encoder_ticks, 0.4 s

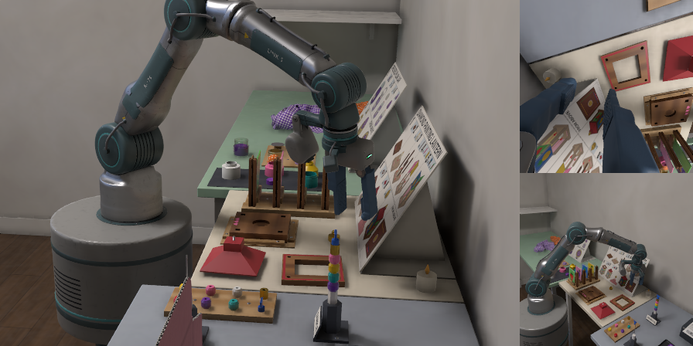R joints 87 30 82 12 71 -98, 110 -591 149, 19 5 -98, -12 99 3, 48. Torso joints 26. Base. Camera -951 -1395 637, 68 66 -30, 70 -71 1
3038,2394,2976,2185,2852,933,48,26,0,0,2048

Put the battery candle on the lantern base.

3034,2558,2790,2259,2884,879,49,26,0,0,2048
